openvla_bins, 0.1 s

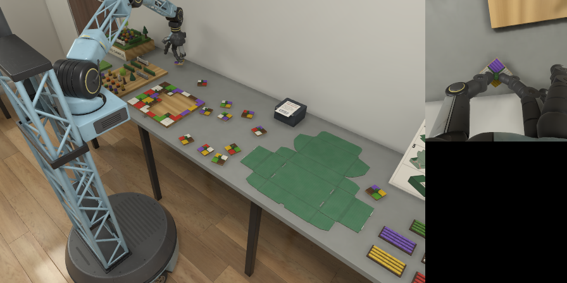R -215 -531 2002, 3 74 67, -60 -52 61, 9, tips 0 -17 175, 30 114 165, 0 15 177, -30 111 168. Base. Camera 999, -2 -75 -66

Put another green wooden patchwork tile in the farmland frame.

129 140 113 129 151 148 0 128 128 128 128 126 129 128 128 128 128 128 128 128 128 128
